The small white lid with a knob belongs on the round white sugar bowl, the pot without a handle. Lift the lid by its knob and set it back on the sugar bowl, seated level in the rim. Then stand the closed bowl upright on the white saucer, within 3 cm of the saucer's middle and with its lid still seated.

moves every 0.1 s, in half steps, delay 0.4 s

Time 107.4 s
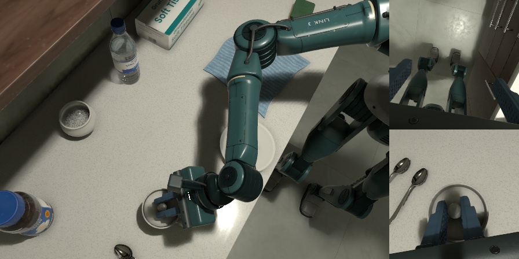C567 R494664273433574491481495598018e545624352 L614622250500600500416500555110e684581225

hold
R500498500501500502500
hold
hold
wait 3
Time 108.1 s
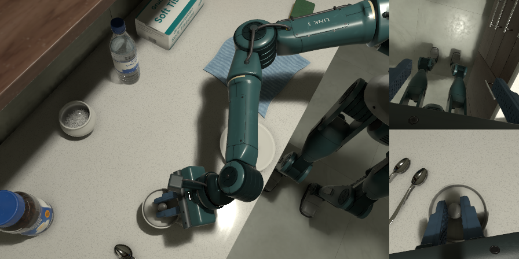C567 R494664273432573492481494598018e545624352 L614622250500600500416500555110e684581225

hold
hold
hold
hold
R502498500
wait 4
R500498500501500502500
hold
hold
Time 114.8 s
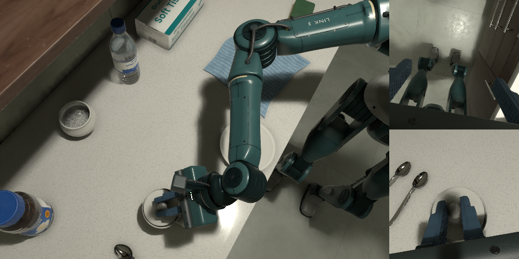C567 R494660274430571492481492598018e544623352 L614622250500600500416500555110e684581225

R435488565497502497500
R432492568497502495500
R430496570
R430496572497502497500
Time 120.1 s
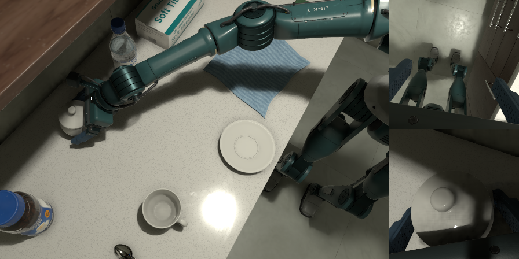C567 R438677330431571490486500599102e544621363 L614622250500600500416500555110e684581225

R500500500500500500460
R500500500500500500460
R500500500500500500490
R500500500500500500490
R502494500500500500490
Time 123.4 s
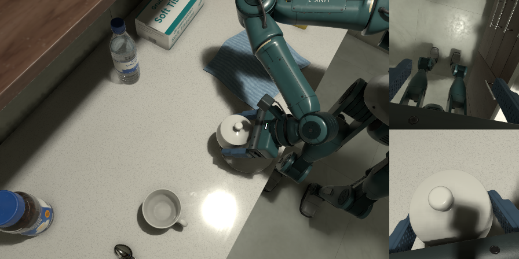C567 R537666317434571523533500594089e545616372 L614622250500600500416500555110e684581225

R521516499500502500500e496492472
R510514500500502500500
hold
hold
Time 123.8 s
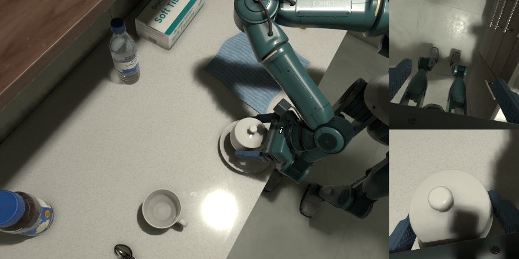C567 R546668317435571527538500593089e542609361 L614622250500600500416500555110e684581225

hold
hold
hold
R499506498
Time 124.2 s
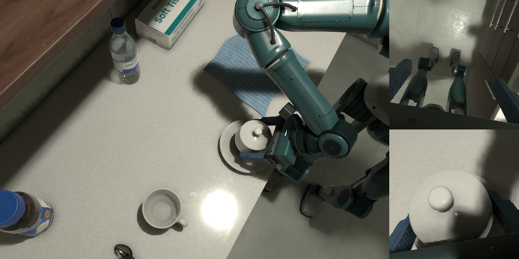C567 R548671316435571527539500592089e542610360 L614622250500600500416500555110e684581225

R497512497
R497512497
R499510498
R500510498
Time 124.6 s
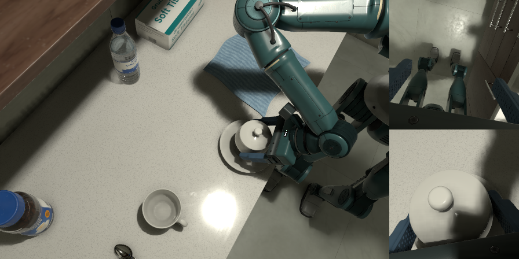C567 R548671316435571527539500592089e542610359 L614622250500600500416500555110e684581225

R502508500
R502504500
hold
hold
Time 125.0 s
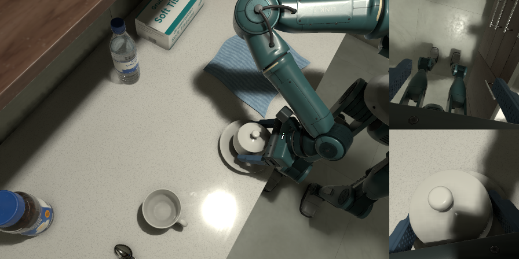C567 R547674316435571527539500592089e542611359 L614622250500600500416500555110e684581225

R500500500500500500522
hold
hold
hold
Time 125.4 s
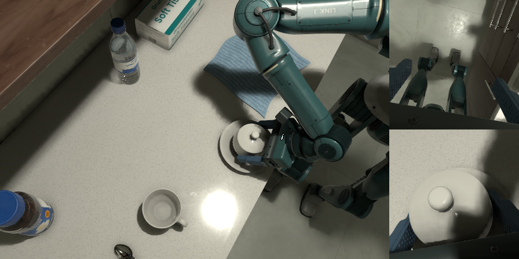C567 R547675316435571527539500592089e542611359 L614622250500600500416500555110e684581225

hold
hold
R502496499
R507486497
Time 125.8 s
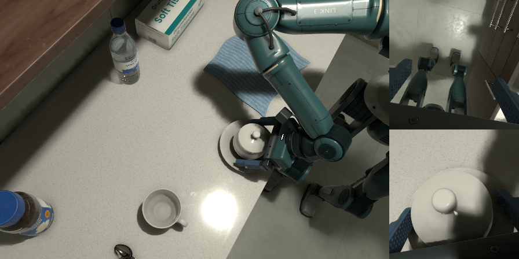C567 R548675316435571527539500592110e542611359 L614622250500600500416500555110e684581225

R516470493e495478485
R525452489e496458464
R534436486e495434452
R541424483e501418443 Le500500500
R541422485502500500500e507418446
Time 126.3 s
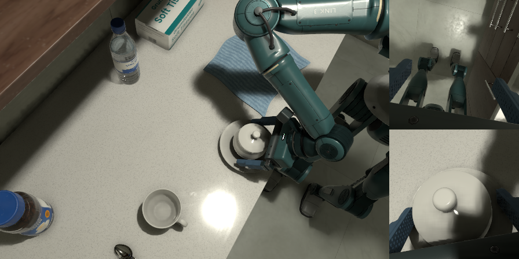C567 R549673316435571527539500592110e541609357 L614622250500600500416500555110e684581225

R538430488e513426452
R529446490502502500500e513442464
R518464492e509464480
R509482496e507482489
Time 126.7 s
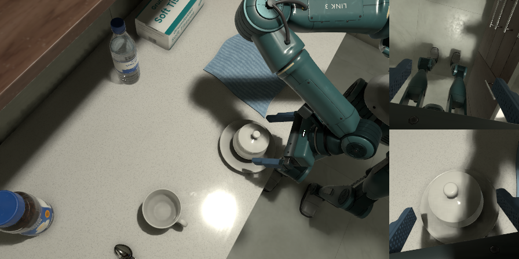C567 R557658312435571526538501592110e542593346 L614622250500600500416500555110e684581225

R502494499
R500498498
hold
hold
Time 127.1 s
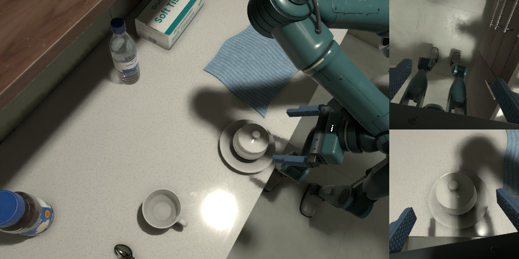C567 R563647310435571527539500592110e544584341 L614622250500600500416500555110e684581225

hold
hold
hold
hold
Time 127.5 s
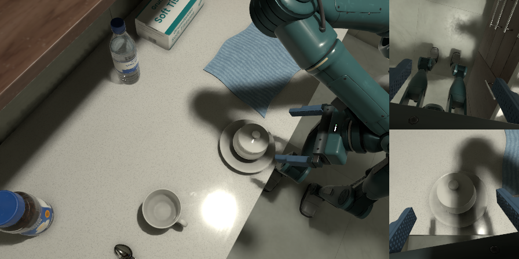C567 R563647309435571527539500592110e544584340 L614622250500600500416500555110e684581225

hold
hold
hold
hold
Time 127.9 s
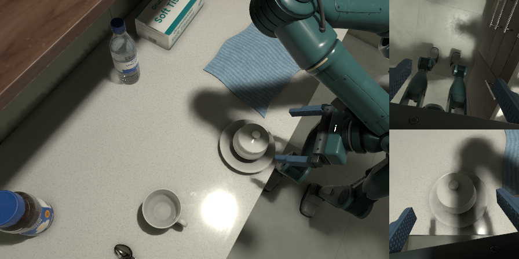C567 R563647309435571527539500592110e544584340 L614622250500600500416500555110e684581225

hold
hold
hold
hold
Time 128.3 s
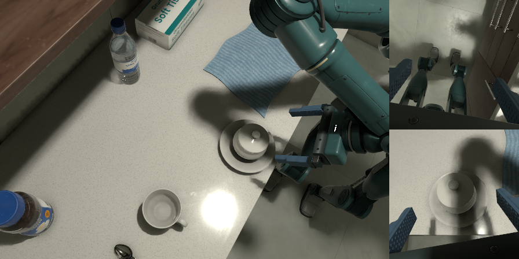C567 R563647309435571527539500592110e544584340 L614622250500600500416500555110e684581225

done
